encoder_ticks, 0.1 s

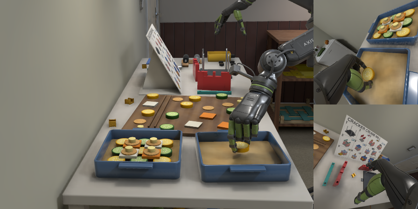R joints 114 7 -87 103 -103 95 -85, 420 71 1117, 0 0 -100, 100 0 0, 96, tips 15 -12 123, 21 106 124, 4 106 125, -13 107 122, -28 104 102. L joints 58 122 -89 89 74 -39 59, 157 770 935, 0 0 -100, -29 -96 0, 26, tips 15 -19 124, 15 -76 125, 6 -45 64, -10 -42 57, -22 -41 52. Torso joints 412. Base. Camera -110 1729 1367, 45 -84 -31, -88 -47 -2
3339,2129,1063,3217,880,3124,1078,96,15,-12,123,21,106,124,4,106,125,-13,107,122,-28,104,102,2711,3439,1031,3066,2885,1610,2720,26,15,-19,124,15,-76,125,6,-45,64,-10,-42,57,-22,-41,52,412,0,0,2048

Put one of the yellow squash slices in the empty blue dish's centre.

3340,2129,1063,3218,880,3124,1078,96,15,-12,123,21,106,124,4,106,125,-13,107,122,-28,104,102,2714,3430,1011,3062,2873,1626,2737,10,15,-26,123,16,-69,124,6,-45,64,-11,-43,57,-21,-41,52,412,0,0,2048
